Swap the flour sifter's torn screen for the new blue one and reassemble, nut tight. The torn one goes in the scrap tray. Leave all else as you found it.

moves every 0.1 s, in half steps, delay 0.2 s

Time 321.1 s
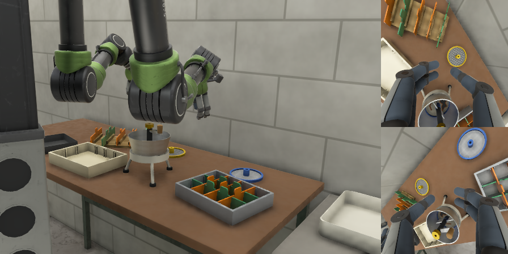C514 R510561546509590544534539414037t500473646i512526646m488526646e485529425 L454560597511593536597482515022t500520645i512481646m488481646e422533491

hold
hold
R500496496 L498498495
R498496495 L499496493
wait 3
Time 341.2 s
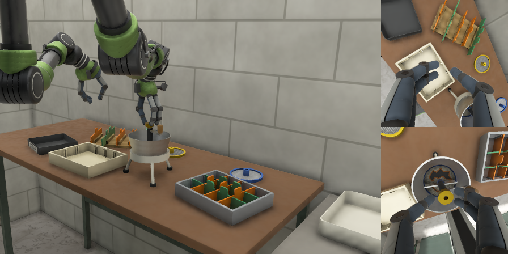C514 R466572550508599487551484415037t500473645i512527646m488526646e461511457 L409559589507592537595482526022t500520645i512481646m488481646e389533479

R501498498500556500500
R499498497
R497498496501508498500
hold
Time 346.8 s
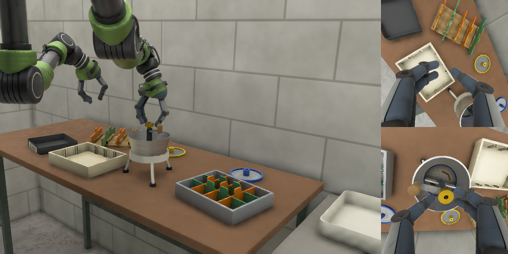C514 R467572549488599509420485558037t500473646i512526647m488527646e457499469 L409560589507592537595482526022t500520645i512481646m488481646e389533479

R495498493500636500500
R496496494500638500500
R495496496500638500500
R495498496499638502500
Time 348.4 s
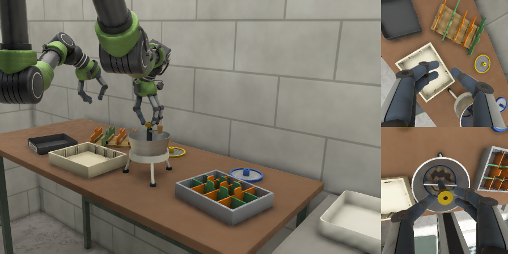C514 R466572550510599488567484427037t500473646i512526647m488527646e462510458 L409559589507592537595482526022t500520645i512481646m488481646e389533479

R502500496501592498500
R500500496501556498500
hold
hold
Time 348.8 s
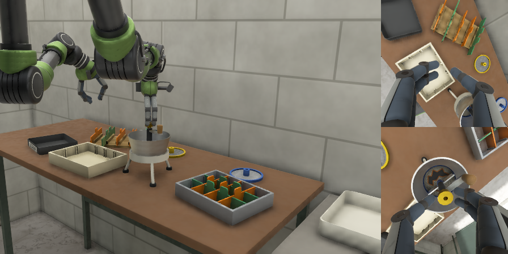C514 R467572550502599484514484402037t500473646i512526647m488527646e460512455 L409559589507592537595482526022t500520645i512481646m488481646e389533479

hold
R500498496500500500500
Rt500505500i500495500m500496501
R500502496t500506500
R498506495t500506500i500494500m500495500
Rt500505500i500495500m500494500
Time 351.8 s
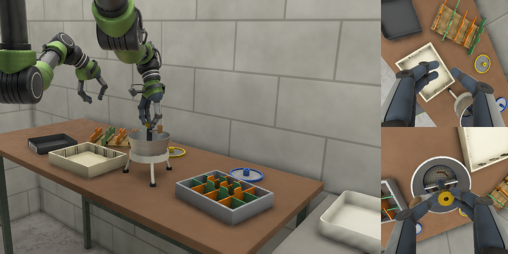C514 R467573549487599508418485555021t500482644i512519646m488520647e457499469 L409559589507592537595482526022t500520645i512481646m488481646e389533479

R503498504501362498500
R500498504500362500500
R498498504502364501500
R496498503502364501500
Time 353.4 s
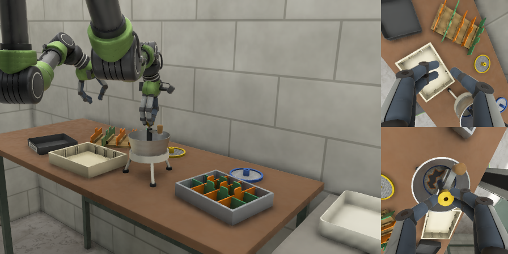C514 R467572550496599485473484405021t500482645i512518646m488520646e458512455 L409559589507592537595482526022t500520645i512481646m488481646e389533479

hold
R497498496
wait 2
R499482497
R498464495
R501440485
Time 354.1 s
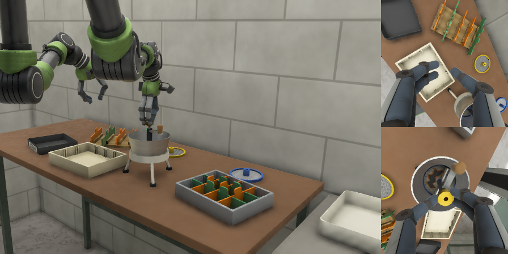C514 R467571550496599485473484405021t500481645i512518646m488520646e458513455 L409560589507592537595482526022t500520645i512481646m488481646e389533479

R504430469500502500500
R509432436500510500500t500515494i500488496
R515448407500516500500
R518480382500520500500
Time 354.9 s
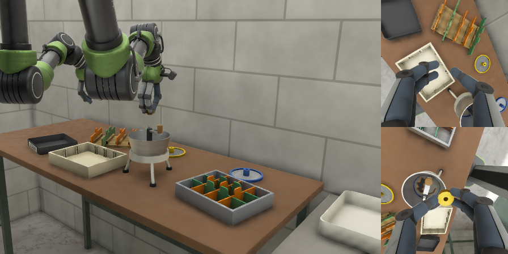C514 R471561526494599487459486410020t500482645i512518646m488520646e458525434 L409559589507592537595482526022t500520645i512481646m488481646e389533479

R508614437500520500500
R507622450500520500500
R506624456501520498500
R507622459501520498500
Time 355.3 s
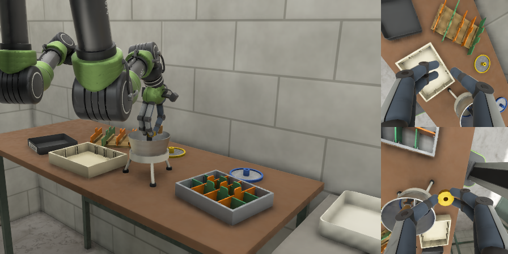C514 R472580514492599488448486416020t500482645i512518646m488520646e457530420 L409559589507592537595482526022t500520645i512481646m488481646e389533480

R505614462501518498500
R503598466501516498500
R502580474503512499500
R503560481502508501500
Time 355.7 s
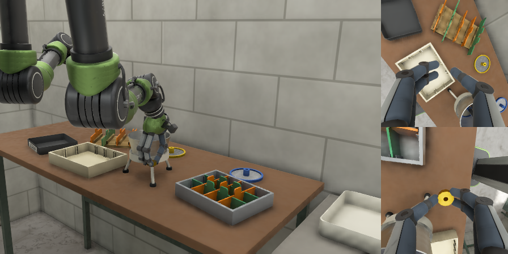C514 R474599508492599489440486421020t500482645i512518646m488520646e457531415 L409559589507592537595482526022t500520645i512481646m488481646e389533480

R502546487
R501534494500502500500
R500532496
R499530497
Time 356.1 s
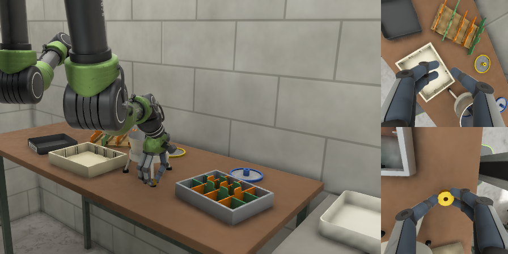C514 R474610505491599490436486424020t500482645i512518646m488520646e457531415 L409559589507592537595482526022t500520645i512481646m488481646e389533480

R500530496
R499528497
R499524497
R498516499
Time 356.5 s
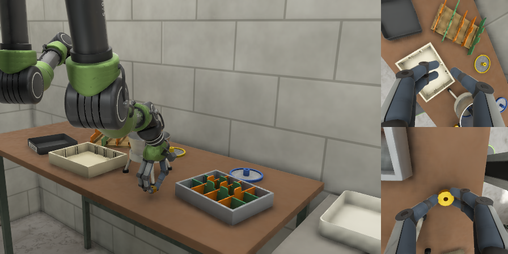C514 R474616505491599489436486424020t500482645i512518646m488520646e457531416 L409559589507592537595482526022t500520645i512481646m488481646e389533480

hold
hold
hold
hold
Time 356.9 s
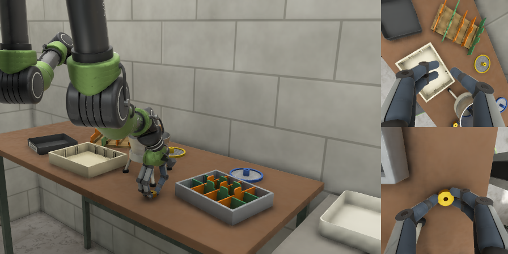C514 R474618505491599490436487424020t500482645i512518646m488520646e457531417 L409559589507592537595482526022t500520645i512481646m488481646e389533480

hold
R501500498
R503500499
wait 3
Rt500512496i500490497m500488496
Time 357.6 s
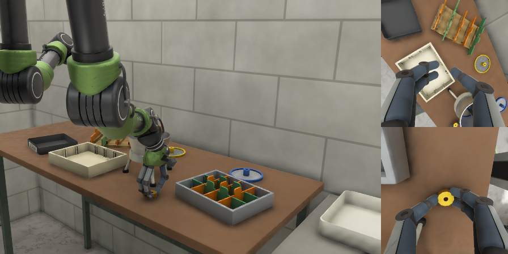C514 R474618505491599490436487424021t500482645i512518646m488520646e457531417 L409559589507592537595482526022t500520645i512481646m488481646e389533480

R499498497t500504499i500497499m500496499
Rt500499500i500501500m500501500
R499496497t500498500i500502500m500502500
R499484497t500497500i500503500m500503500
R499468497t500501500i500499500m500499500
R500448500t500500499i500501500m500501500
R498430504502502501500t500499500m500499500
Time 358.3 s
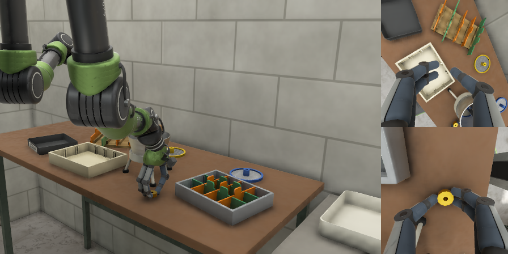C514 R474616505491599490436487424026t500479645i512521646m488523647e457531416 L409560589507592537595482526022t500520645i512481646m488481646e389533480

R497410514501510498500t500497500i500502500m500501500
R495396524502516496500
R494386535502522496500t500498501
R492382539502524496500
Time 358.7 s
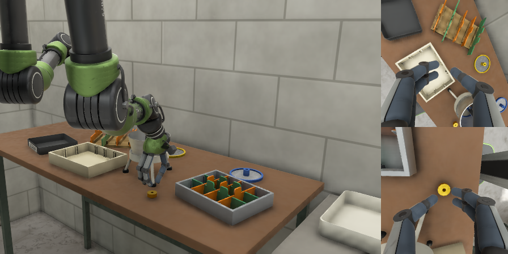C514 R474604507492599491434487426028t500477645i512522646m488523647e456531415 L409559589507592537595482526022t500520645i512481646m488481646e389533480

R493382541502524496500
R493382541502524496500
R491384545502524496500
R491388551502526496500
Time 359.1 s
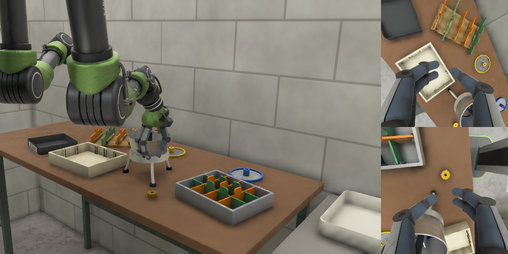C514 R473581515493600494422491438030t500476646i512522646m488523647e456530422 L409560589507592537595482526022t500520645i512481646m488481646e389533480

R489406568502528496500
R485428586503528495500
R484460601503528495500
R482486605502524496500
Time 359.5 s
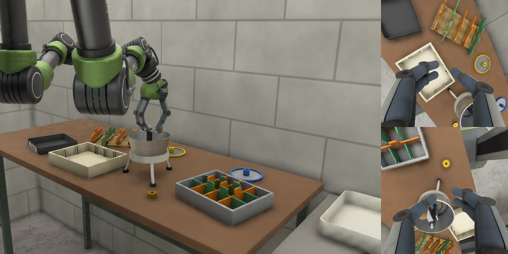C514 R471566525494600496414493449030t500476646i512522646m488523647e456525436 L409559589507592537595482526022t500520645i512481646m488481646e389533479

R485504595504520497500
R487510576504516497500
R489508555504512497500
R493504537503508499500
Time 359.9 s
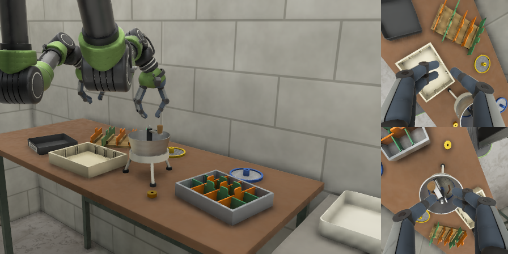C514 R468563543496600497408495462030t500476646i512522646m488523647e454515453 L409560589507592537595482526022t500520645i512481646m488481646e389533479

R496502518
hold
hold
hold
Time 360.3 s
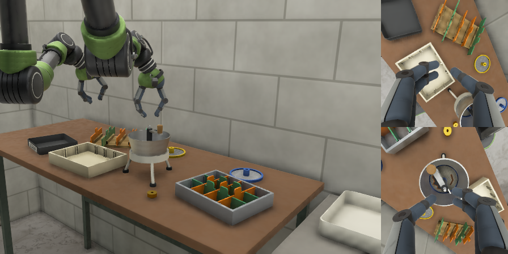C514 R467564550497600498406496466030t500476646i512522646m488523647e453511458 L409559589507592537595482526022t500520645i512481646m488481646e389533479

R501512498500502500500
R503530499
R503554499
R501568498
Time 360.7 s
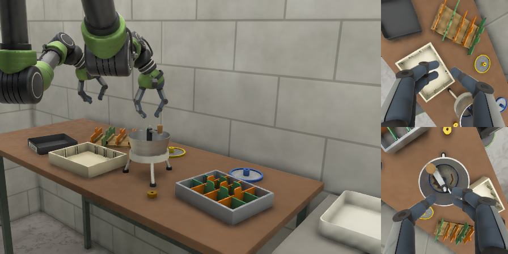C514 R467567550497600498406496467030t500476646i512522646m488523647e454510458 L409559589507592537595482526022t500520645i512481646m488481646e389533479

R499570497
R499564497t500505500i500496500m500496500
R499550497m500495500
R500538496t500506500i500496500m500495500
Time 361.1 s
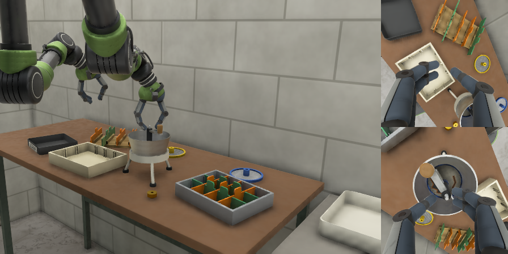C514 R467579550496600498406496467028t500477646i512522646m488522647e454509460 L409559589507592537595482526022t500520645i512481646m488481646e389533479

R500520496t500506500i500496500m500495500
Rt500506500i500496500m500495500
Rt500506500i500496500m500495500
R499498497t500506500i500496500m500495500
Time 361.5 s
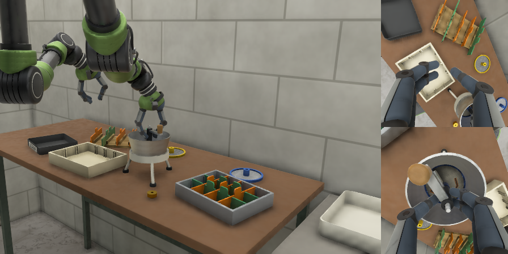C514 R467584550497600498406496467013t500485646i512516646m488515647e454508460 L409559589507592537595482526022t500520645i512481646m488481646e389533479

Rt500501500i500498500m500499500
Rt500513494i500491497m500490496
Rt500525485i500481491m500481490
R499496497t500532478i500474486m500473486
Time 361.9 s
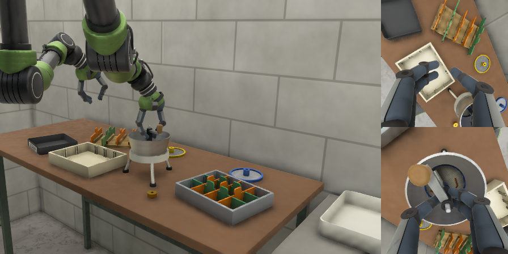C514 R467584550497600498406496467008t500489645i512514646m488514647e454508460 L409559589507592537595482526022t500520645i512481646m488481646e389533479

R499484497t500530480
R499470497
R499452497
R499440497
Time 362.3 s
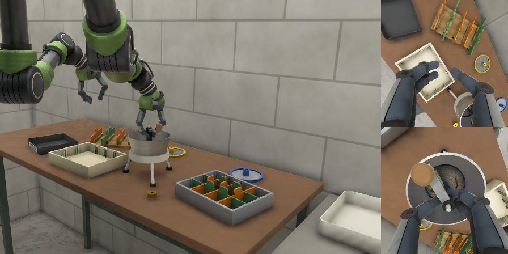C514 R467582550496600498406496467006t500490644i512514646m488513646e454509460 L409560589507592537595482526022t500520645i512481646m488481646e389533479

R499432497
R499430497
R499430497
R499430497
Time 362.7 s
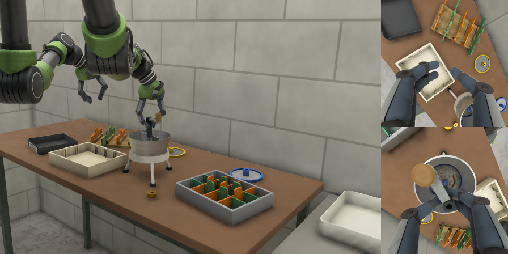C514 R467571550497600499406496467006t500491644i512514646m488513646e454510458 L409559589507592537595482526022t500520645i512481646m488481646e389533479

R499430497
R500434496
R500446496t500528482i500474487
R500460496
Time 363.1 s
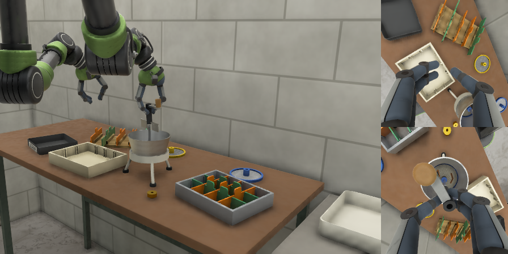C514 R467559550496600499406496467006t500491644i512514646m488513646e454510459 L409560589507592537595482526022t500520645i512481646m488481646e389533479

R501476498
hold
hold
hold
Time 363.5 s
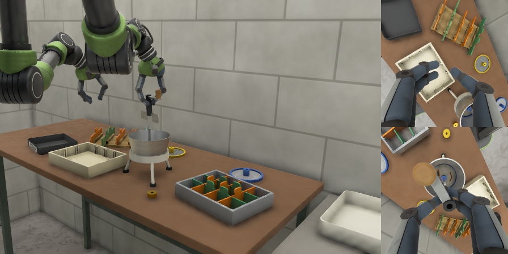C514 R467554550497600499406496467006t500491644i512514646m488513646e454509459 L409559589507592537595482526022t500520645i512481646m488481646e389533479

R503496484 Lt500499500
R511494470501502498500 L500498496t500496498i500503499m500503499
R518494449501504498500 L511502487501504498500t500499500i500499500m500499500
R526492433500506500500 L523506476499510497500i500500501m500500501
R534490417500508500500 L539512461500518496500i500500501m500500501
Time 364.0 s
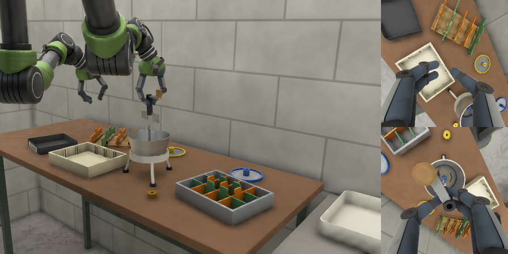C514 R469554548497600499405497468006t500491644i512514646m488513646e454512456 L409560589507592537595482526019t500518645i512482646m488482646e389533479

R541488402500508500500 L554518449498522495500
R544486392500510500500 L569526436499530493500
R545486386500510500500t500528483i500474486m500473486 L581530426498534490500
R547486387500510500500 L589534419498538490500
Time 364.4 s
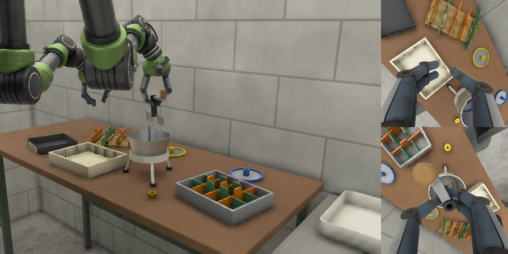C514 R475552533497600500404497472006t500491644i512514646m488513646e457521443 L417562582514592536597480516020t500519645i512482647m488482647e388532474

R547488387498510499500 L592536418496538489500
R545488391498510499500 L591536420496538489500
R541488398498510499500 L585534422497536487500
R537488411498508499500 L576528432498532490500
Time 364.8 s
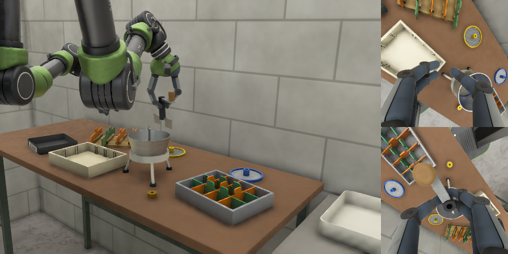C514 R484550511497600500402497479006t500491644i512514646m488513646e458527429 L435569567528592529596474492020t500519645i512482647m488482647e385531468

R530490426498506499500 L564524442498528490500
R523494444500504500500 L548518457499522493500
R515496461500504500500 L533512469498514495500
R507498477 L517506484499508497500
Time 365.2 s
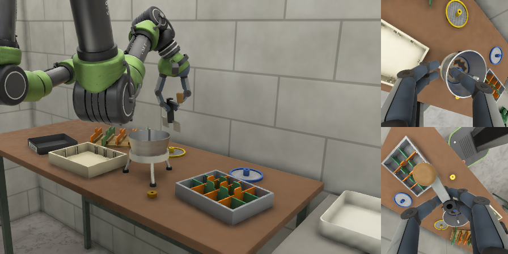C514 R490548498497600500402497483006t500491644i512514646m488513646e459530419 L447574556537590522592468476020t500519645i512482647m488482647e382531466

L506502492
hold
hold
Rt500527484i500473486
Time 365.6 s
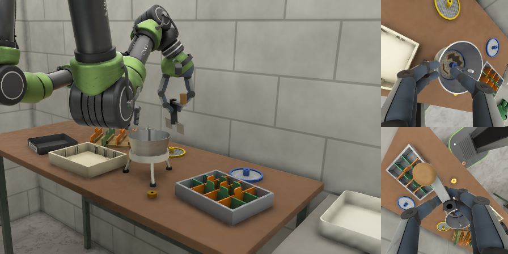C514 R491548495497600500401497484006t500491644i512514646m488513646e459531417 L449575554539590521590467472020t500519645i512482647m488482647e382531467

hold
hold
L498498499
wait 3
L497514496
L498530495
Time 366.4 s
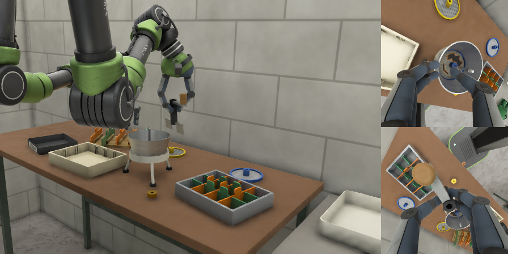C514 R491548495497600500401497484006t500490644i512514646m488513646e459531417 L449575555539590521590467473020t500519645i512482647m488482647e382531467

L498548495
L500552496t500496500i500505500m500505500
L499548497t500495500i500506500m500506500
L499536497t500495500i500506500m500506500
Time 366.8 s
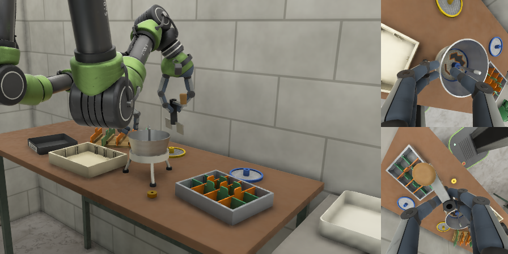C514 R491548495497600500401497484006t500490644i512514646m488513646e459531417 L449582554539590521590467473018t500518645i512483647m488483647e382531467

L498522499t500495500i500506500m500506500
R499498497 Lt500495500i500506500m500506500
Lt500495500i500506500m500506500
Lt500495500i500505499m500505499
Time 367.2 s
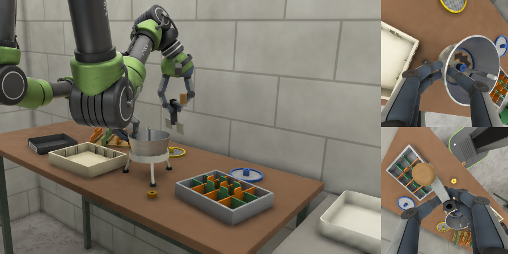C514 R491548495497600500401497484006t500490644i512514646m488513646e459531417 L449587554539590521590467473003t500511646i512492647m488492647e382531467

Lt500496498i500503498m500503498
Lt500484491i500512493m500512493
L499498497t500473483i500522488m500521488
Lt500470479i500526485m500525485
Lt500471480
Rt500526485i500473485m500472485 L499494497
